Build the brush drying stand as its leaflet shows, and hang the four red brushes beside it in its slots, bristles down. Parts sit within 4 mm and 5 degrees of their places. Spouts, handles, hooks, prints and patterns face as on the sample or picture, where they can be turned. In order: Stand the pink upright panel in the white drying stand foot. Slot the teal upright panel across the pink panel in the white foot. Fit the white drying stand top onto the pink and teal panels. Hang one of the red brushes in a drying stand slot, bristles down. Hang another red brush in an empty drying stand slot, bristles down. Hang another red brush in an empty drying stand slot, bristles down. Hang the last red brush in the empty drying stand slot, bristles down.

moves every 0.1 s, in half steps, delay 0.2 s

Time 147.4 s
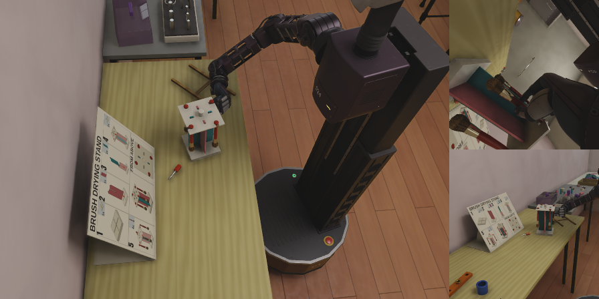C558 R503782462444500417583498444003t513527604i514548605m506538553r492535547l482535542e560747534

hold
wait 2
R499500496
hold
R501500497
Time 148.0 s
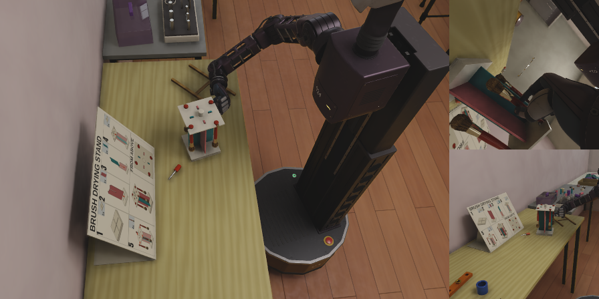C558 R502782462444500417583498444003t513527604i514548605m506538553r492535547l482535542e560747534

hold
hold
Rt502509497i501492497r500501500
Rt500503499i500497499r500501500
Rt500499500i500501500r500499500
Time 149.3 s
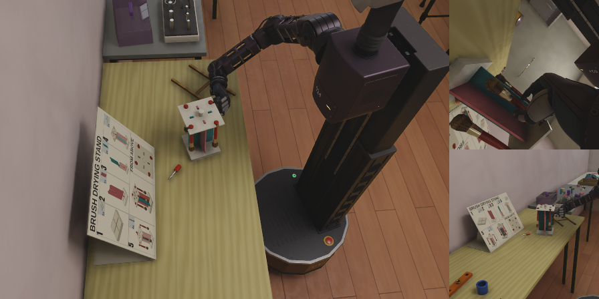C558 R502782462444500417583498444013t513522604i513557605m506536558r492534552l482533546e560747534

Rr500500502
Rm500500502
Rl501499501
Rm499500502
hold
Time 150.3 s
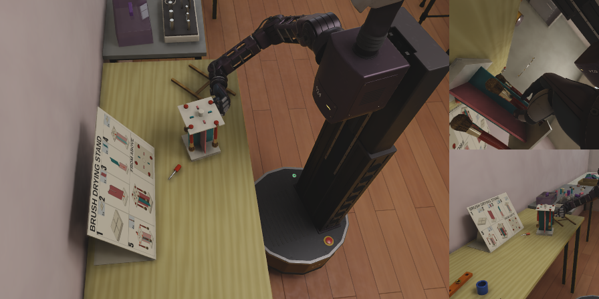C558 R503782462444500417583498444012t512522604i513557605m505536562r492534555l482532550e560747534

R531488542t500481500i500519500
R532478546t501473500i500527500
R531470542t500477500i500522499
R527464537t500484498i500514497
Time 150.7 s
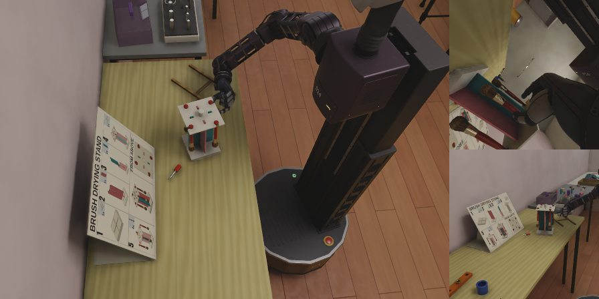C558 R508781471444500417583498444031t512510605i512570606m505536562r492534555l482532550e565740540

R525462536
R523464532
R519472525t500499500
R514480516
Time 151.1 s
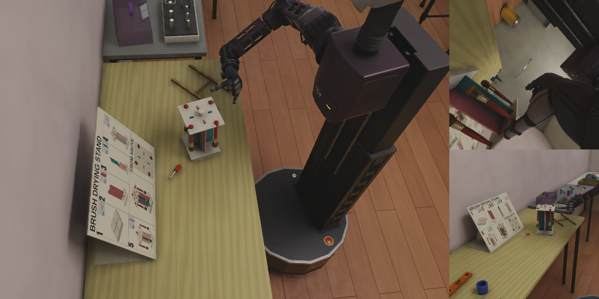C558 R514774479444500417583498444059t513490603i512586605m505536562r492534555l482532550e569730547

R507490508
hold
hold
hold
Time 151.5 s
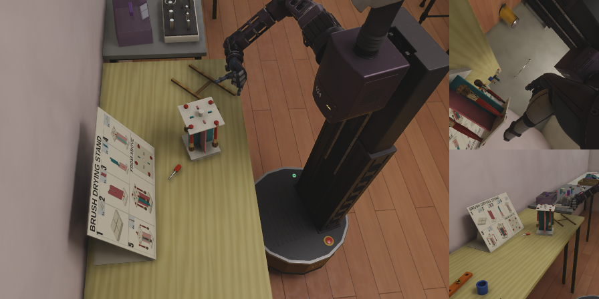C558 R517770483444500417583498444059t513489603i512586605m505536562r492534555l482532550e570726548

hold
hold
hold
hold
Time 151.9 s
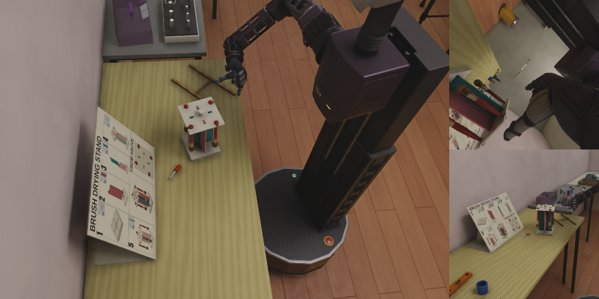C558 R516770483444500417583498444059t513490603i512586605m505536562r492534555l482532550e570726548

hold
hold
hold
hold
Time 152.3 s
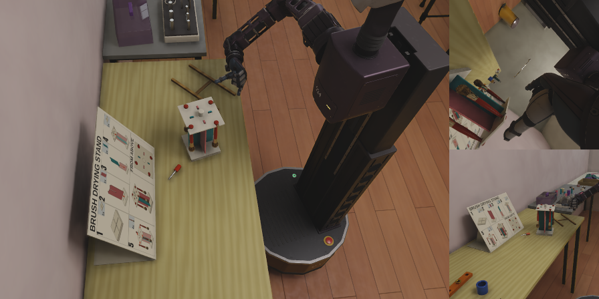C558 R516770483444500417583498444059t513490603i512586605m505536562r492534555l482532550e570726548

done
